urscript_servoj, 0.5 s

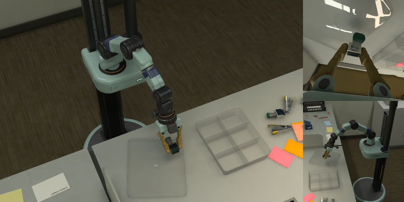R joints -11 46 77 -7 34 16, 504 71 95, 39 0 -92, 0 100 1, 31. Torso joints 649. Camera 1326 -342 1463, -59 24 -77, 40 91 -3
servoj([-0.1933, 0.8077, 1.3475, -0.1251, 0.5949, 0.2859])
rq_move(176)
set_torso([0.649])

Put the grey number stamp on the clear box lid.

servoj([-0.0052, 0.9560, 1.3082, -0.0126, 0.4762, 0.0190])
rq_move(204)
